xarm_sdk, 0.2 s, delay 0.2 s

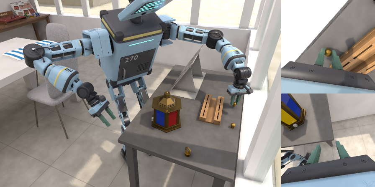R 382 -346 100, 47 35 -81, 59 -81 0, 50. L 600 396 40, 0 -1 -100, -44 -90 0, 22. Base. Camera 1179 -611 806, -72 42 -55, 52 85 -4
right.set_servo_cartesian([381.9, -345.8, 99.7, -179.8, -35.9, 36.0])
right.set_gripper_position(383)
left.set_servo_cartesian([600.2, 396.4, 40.0, 179.8, -0.4, -26.3])
left.set_gripper_position(169)
base.move(0.0, 0.0, 0.0)

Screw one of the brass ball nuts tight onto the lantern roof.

right.set_servo_cartesian([381.3, -346.0, 99.9, -179.8, -35.9, 36.0])
left.set_servo_cartesian([565.4, 328.5, 87.9, 180.0, -0.1, -14.9])
left.set_gripper_position(79)
